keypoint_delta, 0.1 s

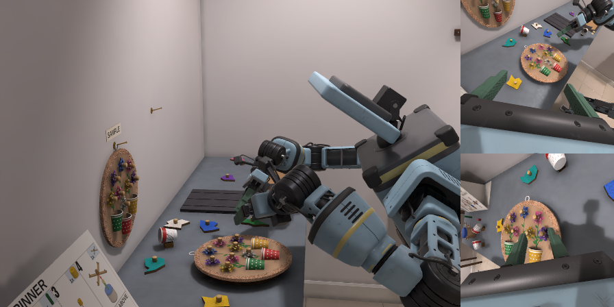R 23 593 1540, -51 71 -49, -17 47 87, 40. L 68 457 1135, -29 58 76, 93 -1 36, 110. Base. Camera 1506, 0 26 97, 100 1 0

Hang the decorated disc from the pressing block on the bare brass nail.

R506495523514493486521506480 L500500500 B500500500
